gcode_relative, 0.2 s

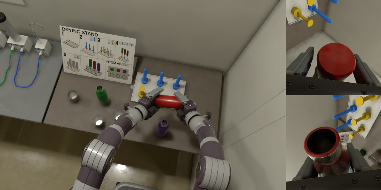R 588 -88 1109, 70 52 -49, -51 -12 -85, 59. L 586 -6 1098, 75 -53 -39, 52 12 85, 84. Base. Camera 154 9 2193, 37 5 -93, 19 -98 2

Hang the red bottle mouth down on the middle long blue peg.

T1 G91 G1 X0.0 Y0.0 Z0.0 A0.0 B0.0 C0.0 S53.9
T2 G91 G1 X0.1 Y-0.3 Z0.2 A-0.5 B0.0 C0.0 S54.4
